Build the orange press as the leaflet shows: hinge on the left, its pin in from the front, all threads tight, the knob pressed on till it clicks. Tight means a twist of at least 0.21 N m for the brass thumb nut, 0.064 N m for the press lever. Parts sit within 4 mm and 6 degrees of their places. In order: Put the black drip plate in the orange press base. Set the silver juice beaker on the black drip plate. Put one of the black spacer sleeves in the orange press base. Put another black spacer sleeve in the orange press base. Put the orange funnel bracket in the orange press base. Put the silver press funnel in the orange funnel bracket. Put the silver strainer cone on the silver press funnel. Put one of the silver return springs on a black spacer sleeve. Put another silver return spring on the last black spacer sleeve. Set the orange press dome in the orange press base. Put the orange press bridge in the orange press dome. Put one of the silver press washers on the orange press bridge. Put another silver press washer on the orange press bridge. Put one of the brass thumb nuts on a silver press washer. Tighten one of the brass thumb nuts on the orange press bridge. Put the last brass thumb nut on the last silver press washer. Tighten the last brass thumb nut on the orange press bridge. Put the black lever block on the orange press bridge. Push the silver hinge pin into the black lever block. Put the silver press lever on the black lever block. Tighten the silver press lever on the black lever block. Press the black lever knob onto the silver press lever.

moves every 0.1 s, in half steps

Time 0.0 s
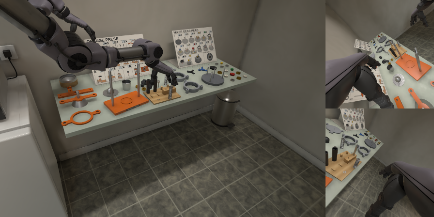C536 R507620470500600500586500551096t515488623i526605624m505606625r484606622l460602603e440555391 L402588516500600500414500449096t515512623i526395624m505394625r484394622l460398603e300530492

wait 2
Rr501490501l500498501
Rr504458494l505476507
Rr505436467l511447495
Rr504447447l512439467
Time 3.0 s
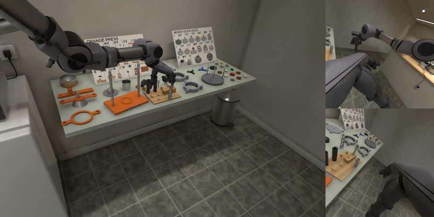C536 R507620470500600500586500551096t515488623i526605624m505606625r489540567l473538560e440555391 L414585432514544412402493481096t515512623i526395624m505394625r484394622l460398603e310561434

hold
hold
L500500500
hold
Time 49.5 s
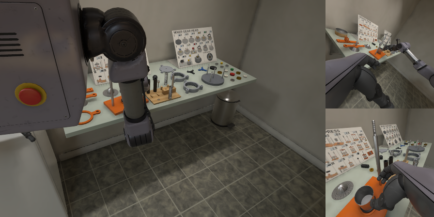C536 R471646500447578534556502583052t515513625i523579625m505579625r489540566l473538560e491619382 L396631394589544490492494401096t515512623i526395624m505394625r489460566l473463560e368608294

R595482551502494500500t500504500i500498500
R585484572502494500500t500503500i500498500m500497500
R577486583t500501500i500501500m500499500
R572488584502496498500i500501500
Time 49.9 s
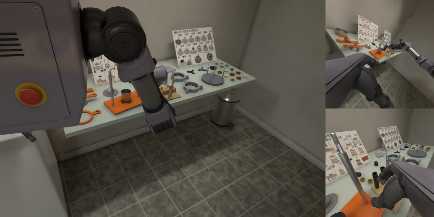C536 R488643512445577532552501585045t515516625i523577625m505577625r489540566l473538560e507612395 L396631394589544490492494400096t515512623i526395624m505394625r489460566l473463560e368608294

R570492584502496498500i500501500m500501500
R569496583502496498500
R554500573
R537504553500498500500
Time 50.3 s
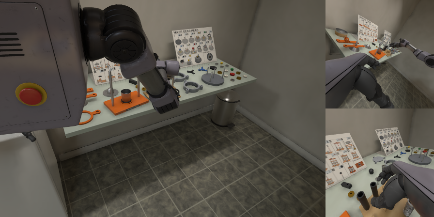C536 R504642531444577532549500587046t515516625i523578625m505577625r489540566l473538560e510602413 L396631394589544490492494400096t515512623i526395624m505394625r489460566l473463560e368608294

R519504530
hold
R498502500
R498502500
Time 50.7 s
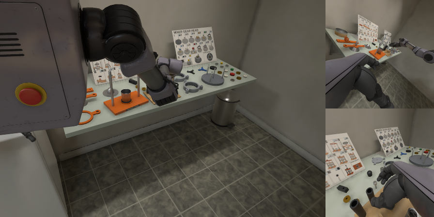C536 R506642535444577531549501587047t515516625i523578625m505577625r489540566l473538560e509599418 L396631394589544490492494401096t515512623i526395624m505394625r489460566l473463560e368608294

R498504502t500502500i500498500m500498500
R489516506t500506500i500495500m500495500
R476530512m500495500
R471534515t500505500i500495500m500495500
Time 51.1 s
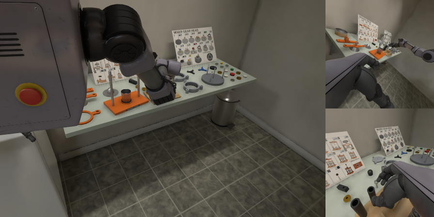C536 R504646536444577531549501587038t515520625i523574625m505573625r489540566l473538560e506599420 L396631394589544490492494401096t515512623i526395624m505394625r489460566l473463560e368608294

R475532514t500505500i500495500m500495500
R482526511t500505500i500495500m500495500
R489518506t500505500i500495500m500495500
R493510503t500505500i500495500m500495500
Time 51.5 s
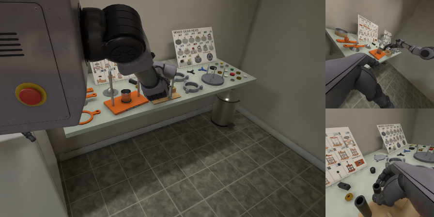C536 R500651539444577531549500587027t515526625i522568625m505567625r489540566l473538560e500598424 L396631394589544490492494400096t515512623i526395624m505394625r489460566l473463560e368608294

Rt500505500i500495500m500495500
Rt500505500i500495500m500495500
Rt500505500i500495500m500495500
Rt500501500i499495500m500499500
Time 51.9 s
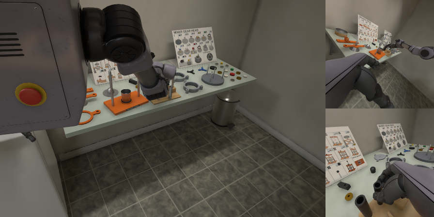C536 R500652539444577531549500587019t515530625i522563626m505563626r489540566l473538560e500598424 L396631394589544490492494401096t515512623i526395624m505394625r489460566l473463560e368608294

Rt500505499i500498500m500498499
Rt501512496i500496498m500495497r500500498l500500498
Rt502519494i500494497m500492496r500500497
R500498500t502519493i499492497m500491496l500500497
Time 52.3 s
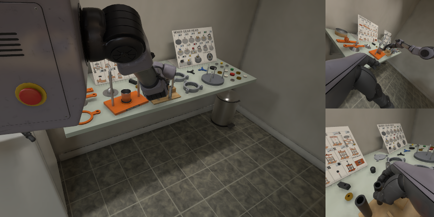C536 R500652539444577531549500587016t515531624i522562625m505562625r489540564l473538558e500598424 L396631394589544490492494401096t515512623i526395624m505394625r489460566l473463560e368608294

R500484500t502518494r500500497
R500470502r500500497l500500498
R500464502t501517495l500500498
R498462500r500500497l500500498
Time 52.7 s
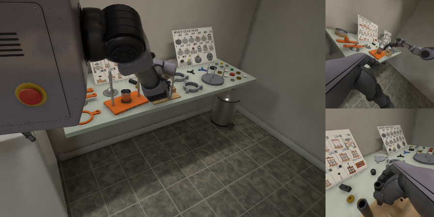C536 R500647539444577531549500587015t515532624i522562625m505562625r489540561l473538556e501598422 L396631394589544490492494401096t515512623i526395624m505394625r489460566l473463560e368608294

R494448501502498498500
R489432504503494496500r500501497l500501498
R477416504502490498500
R463404502502488498500
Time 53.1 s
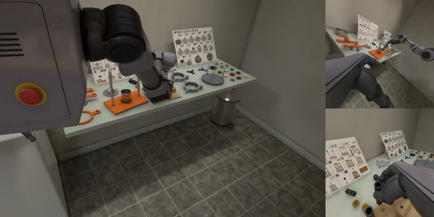C536 R497633540444577530546498589015t515532624i522561625m505562625r488541558l473538553e504599421 L396631394589544490492494401096t515512623i526395624m505394625r489460566l473463560e368608294

R448404493502488498500r500501498l500501498
R440412485502488500500
R433416476500486500500
R429422467500484500500
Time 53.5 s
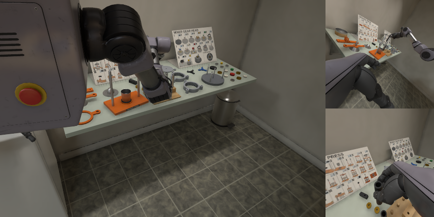C536 R486615537443577527539496592015t515532624i522561625m505562625r488542556l472539552e502599421 L396631394589544490492494401096t515512623i526395624m505394625r489460566l473463560e368608294

R426432456500486502500
R426442448498486502500
R427446442498486502500
R428446436498484502500
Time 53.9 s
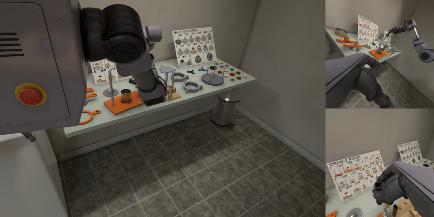C536 R469599525440577521529497596015t515532624i522561625m505562625r488542556l472539552e497602419 L396631394589544490492494401096t515512623i526395624m505394625r489460566l473463560e368608294

R431452429498484502500
R432456423498486502500
R435460419498486502500
R437466418498484502500
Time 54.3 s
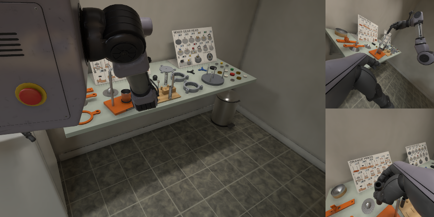C536 R455589509438577514520498598015t515532624i522561625m505562625r488542556l472539552e489606415 L396631394589544490492494401096t515512623i526395624m505394625r489460566l473463560e368608294

R441476419496484501500
R447486423496486501500
R456494437498488502500
R468498454498492502500
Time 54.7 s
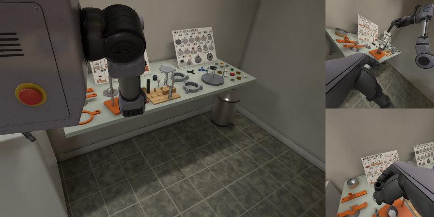C536 R444586493437577507511499599015t515532624i522561625m505562625r488542556l472539552e477610410 L396631394589544490492494401096t515512623i526395624m505394625r489460566l473463560e368608294

R482500476498494502500
R493500493
hold
hold
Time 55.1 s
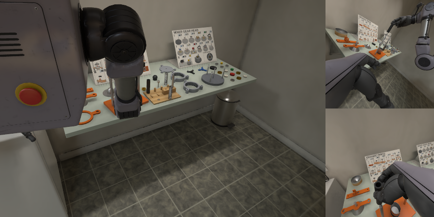C536 R442586489436577505508500600015t515532624i522561625m505562625r488542556l472539552e475611408 L396631394589544490492494401096t515512623i526395624m505394625r489460566l473463560e368608294

R498504500501500496500
R496506497501500492500
R494506497503500492500
R496508497503500492500
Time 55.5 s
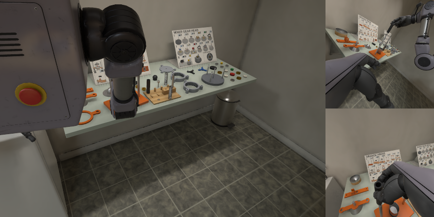C536 R441587489439579506508499600015t515532624i522561625m505562625r488542556l472539552e471611407 L396631394589544490492494401096t515512623i526395624m505394625r489460566l473463560e368608294

R498516498
R498526500
R500530500
R502530500
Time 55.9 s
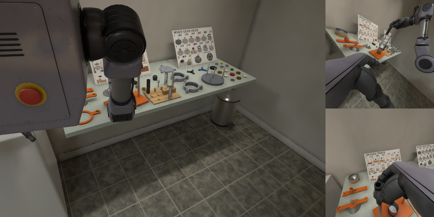C536 R441591489441580507508498600015t515532624i522561625m505562625r488542556l472539552e469612404 L396631394589544490492494401096t515512623i526395624m505394625r489460566l473463560e368608294

R502524500
R500520500
R498518500
R500516500
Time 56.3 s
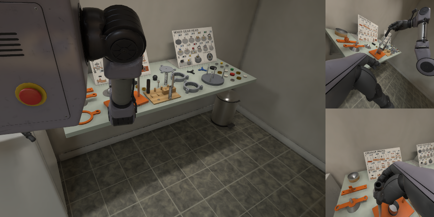C536 R441596489441580507508498600015t515532624i522561625m505562625r488542556l472539552e470614401 L396631394589544490492494401096t515512623i526395624m505394625r489460566l473463560e368608294

R500510500
hold
hold
hold
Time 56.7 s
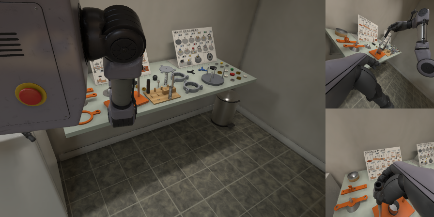C536 R441598489441580507508498600015t515532624i522561625m505562625r488542556l472539552e471614400 L396631394589544490492494401096t515512623i526395624m505394625r489460566l473463560e368608294

R500532500
R500566500
R500592498
R502600498
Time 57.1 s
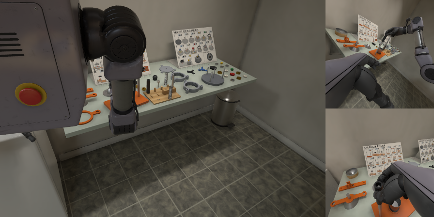C536 R441612489441580506508498600015t515532624i522561625m505562625r488542556l472539552e473617393 L396631394589544490492494401096t515512623i526395624m505394625r489460566l473463560e368608294

R502604500
R500606500
R500604498
R500602498
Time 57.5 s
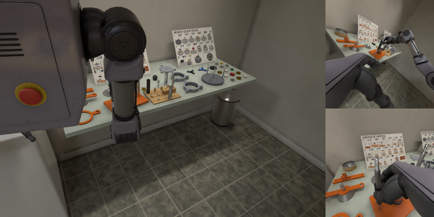C536 R441635488441580506508498600015t515532624i522561625m505562625r488542556l472539552e476619384 L396631394589544490492494401096t515512623i526395624m505394625r489460566l473463560e368608294

R500584500
R500564500
R500546500
R500534498
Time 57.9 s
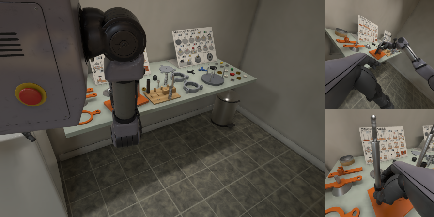C536 R441648488440580506508498600015t515532624i522561625m505562625r488542556l472539552e477620380 L396631394589544490492494401096t515512623i526395624m505394625r489460566l473463560e368608294

R500516500
hold
hold
Rt501513496i500494498m500493498r500501500l500501499
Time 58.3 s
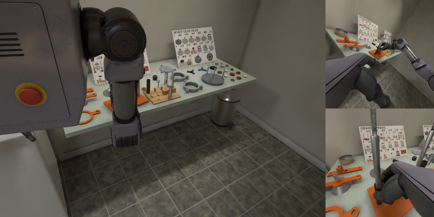C536 R441649488441580507508498600015t515532624i522561625m505562625r488542556l472539551e477620380 L396631394589544490492494401096t515512623i526395624m505394625r489460566l473463560e368608294

R500500500500502500500t500504499i500498499m500498499l500501500
Rt500499500i500501500m500501500r500499500l500499500
Rr500499500l500499501
Ri500501500m500501500
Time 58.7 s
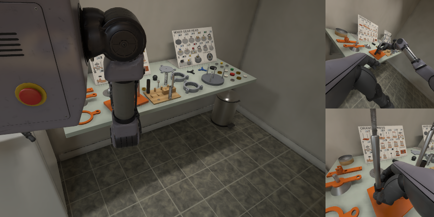C536 R441649488441580507509498600019t515530625i522563625m505564626r488542556l473539552e477620380 L396631394589544490492494401096t515512623i526395624m505394625r489460566l473463560e368608294

Rt500499500i500501500
Rt500497500i500503500m500503500
Rt500493500i501506500m500507500r500499503l500499502
Rt500494500m500506500r500499505l500499504
Rt500497500m500503500r500499508l500499505
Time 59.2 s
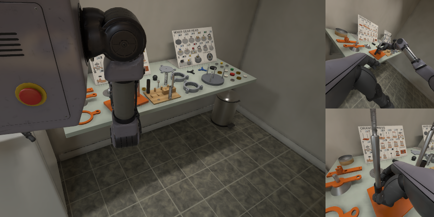C536 R441649488441580507509498600027t515526625i522567625m505568626r488541557l473539553e477620380 L396631394589544490492494401096t515512623i526395624m505394625r489460566l473463560e368608294

Rr500499506l500499505
R506490499t500498500i500502500m500501500r500500505
R519472497t500495500i501506500m500505500l500500502
R535462500t500493500i501508500m500507500r500500502l500500501
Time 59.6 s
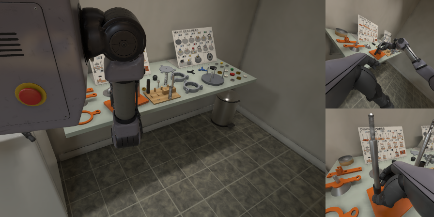C536 R443646488441580507509498600034t515522625i523571625m505571626r489540565l473537559e478620380 L396631394589544490492494401096t515512623i526395624m505394625r489460566l473463560e368608294

R548460504499500504500l500500501
R567470514501502508500i500503500
R588488528500504512500
R599500540500504514500
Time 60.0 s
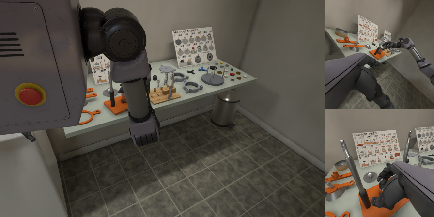C536 R456641491437577508511498599045t515517625i523577625m505577626r489540566l473537559e496618383 L396631394589544490492494401096t515512623i526395624m505394625r489460566l473463560e368608294

R603504547501504514500
R601506550501506514500
R600508556501506514500
R594508563501508514500
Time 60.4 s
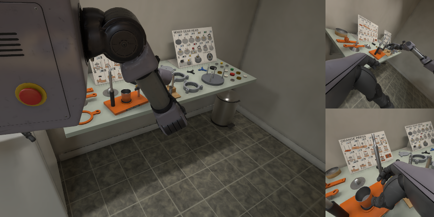C536 R478642502429570510514499599045t515517625i523577625m505577626r489540566l473537559e517609391 L396631394589544490492494400096t515512623i526395624m505394625r489460566l473463560e368608294

R586508574502510513500
R573510582502510513500
R563512590502510513500
R548512582502510513500
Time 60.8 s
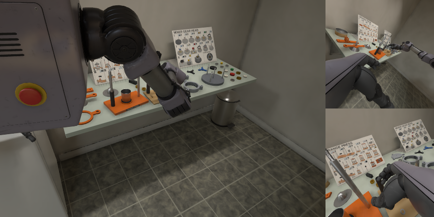C536 R494643520423562516521500598045t515517625i523577625m505577626r489540566l473537559e519600408 L396631394589544490492494400096t515512623i526395624m505394625r489460566l473463560e368608294

R535512567502508511500
R519512544501506504500
R507506519
R502504502498502500500
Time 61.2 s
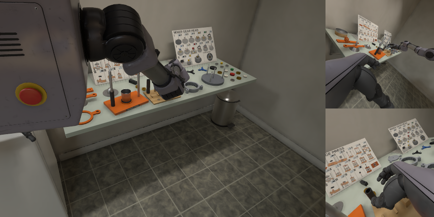C536 R499645530421557520525500597045t515517625i523577625m505577626r489540566l473537559e514594421 L396631394589544490492494400096t515512623i526395624m505394625r489460566l473463560e368608294

hold
hold
hold
R481512505t500503500i500498500m500498500
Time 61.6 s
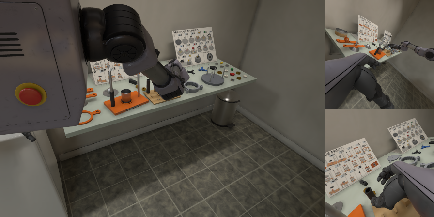C536 R499645530421557520525501597045t515517625i523577625m505577626r489540566l473537559e514594421 L396631394589544490492494401096t515512623i526395624m505394625r489460566l473463560e368608294

R464524510t500506500i500495500m500494500
R459526511t500506500
R468522509t500505500i500495500m500494500
R475520506t500505500i500495500m500494500
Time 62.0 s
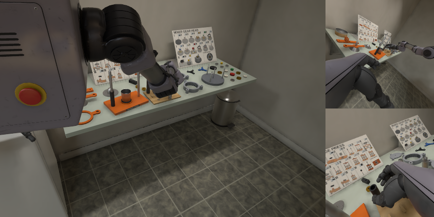C536 R492650532421557520525501597034t515523625i523572625m505571626r489540566l473537559e508594424 L396631394589544490492494401096t515512623i526395624m505394625r489460566l473463560e368608294

R479514506t500505500i500495500m500494500
Rt500505500i500495500m500494500
R498502502t500505500i500495500m500494500
Rt500505500i500495500m500494500
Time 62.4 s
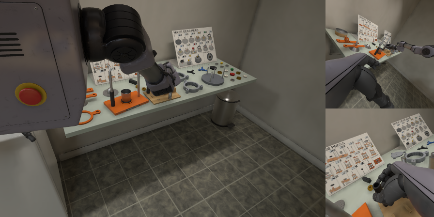C536 R489652533421557520525501597022t515528625i522566625m505564626r489540566l473537559e506594426 L396631394589544490492494401096t515512623i526395624m505394625r489460566l473463560e368608294

Rt500500499i500495500m500497500
Rt500500499i500495500m500499499
Ri500495500m500500499
Ri500495500
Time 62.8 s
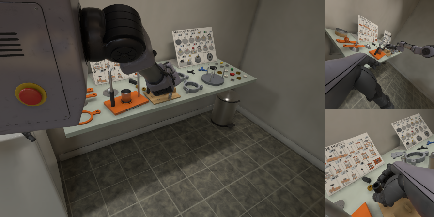C536 R489652533421558520525501597020t515527624i522561626m505563626r489540566l473537559e506594426 L396631394589544490492494401096t515512623i526395624m505394625r489460566l473463560e368608294

Ri500499500m500498500
R500498500t501508498i500497498m500495498r500500499l500500499
R500486500t501514497i500495498m500493498r500500497l500500497
R502472500t502516496i499493498m500493497
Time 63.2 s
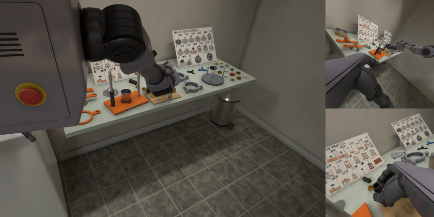C536 R489651533421557520525501597017t515529624i522560625m505561625r489540565l473537558e506594425 L396631394589544490492494401096t515512623i526395624m505394625r489460566l473463560e368608294

R502466500t501512497i500495498m500494498r500500497
R500462500i500494498r500500497l500500498
R498456500500498500500l500500498
R496442497502496500500m500493497r500500497l500500498
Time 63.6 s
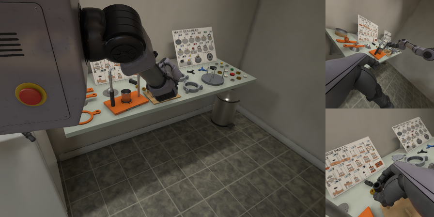C536 R489642533421558520525501597016t515530624i522560625m505561626r489540561l473537555e509597421 L396631394589544490492494401096t515512623i526395624m505394625r489460566l473463560e368608294

R494424497502494500500t502513497i499493498r500501497l500500498
R493406495502492500500t502515496i499492497m500492496l500501498
R489398494502492500500t502516495m500491496r500501497l500501498
R487400492502492500500r500501498l500501498
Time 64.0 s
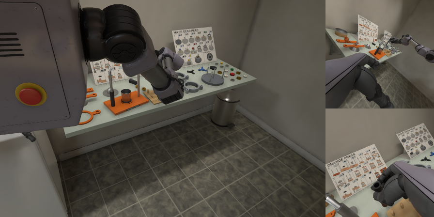C536 R487624532420558517520499598015t515530624i522559625m505561625r488541558l473538553e515596418 L396631394589544490492494401096t515512623i526395624m505394625r489460566l473463560e368608294

R486396489500490500500
R486398489500492500500
R484398487502492500500r500501499l500501499
R479402480502492500500
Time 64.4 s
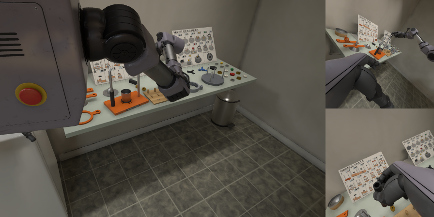C536 R484602529420558513515498599015t515530624i522559625m505561625r488542556l473539552e520593418 L396631394589544490492494401096t515512623i526395624m505394625r489460566l473463560e368608294

R473412469500492502500
R467426460498492502500
R465456455496494501500
R469482460496494501500
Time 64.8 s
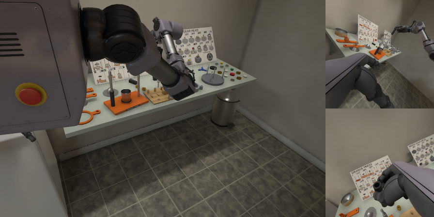C536 R478586521419558508510500599015t515530624i522559625m505561625r488543556l472539551e524591416 L396631394589544490492494401096t515512623i526395624m505394625r489460566l473463560e368608294

R480498476
hold
hold
hold
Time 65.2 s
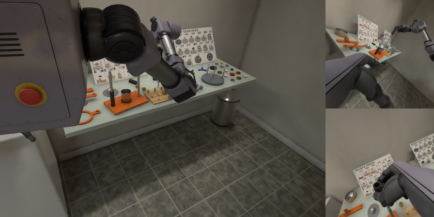C536 R475586518419558506508501600015t515530624i522559625m505561625r488543556l472539551e525592415 L396631394589544490492494401096t515512623i526395624m505394625r489460566l473463560e368608294

R500502500501500496500
R498506500503500492500
R496506499504500491500
R496508499504500491500
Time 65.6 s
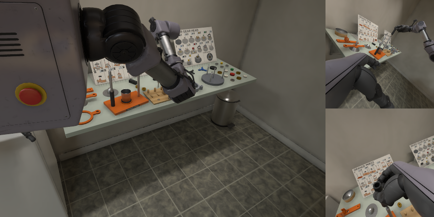C536 R475587518421561507508499600015t515530624i522559625m505561625r488543556l472539551e524593415 L396631394589544490492494401096t515512623i526395624m505394625r489460566l473463560e368608294

R498516500
R500526500501500496500
R500530500
R500530500
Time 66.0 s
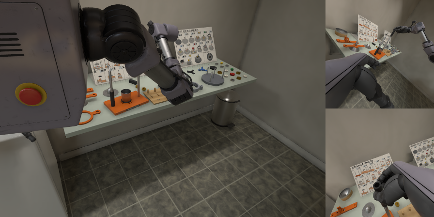C536 R475592518423564508508497600015t515530624i522559625m505561625r488543556l472539551e522595414 L396631394589544490492494401096t515512623i526395624m505394625r489460566l473463560e368608294

R500526500
R500520500
R500516500
R500516500
